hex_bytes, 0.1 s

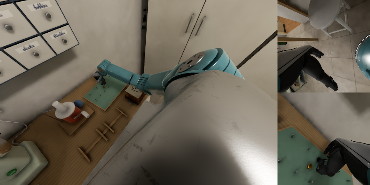R -299 571 480, 0 100 0, -84 0 54, 12, tips 18 28 106, 18 67 107, 6 43 74. L -203 753 -303, 58 77 -27, 81 -51 28, 96, tips 15 12 123, 21 -106 124, 4 -106 125. Base. Camera 1364, 0 83 56, 100 0 0

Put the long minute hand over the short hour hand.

8007FE85A800800800DED800800800800800800800800800800800800800800800000800800800800800800800800800800800800
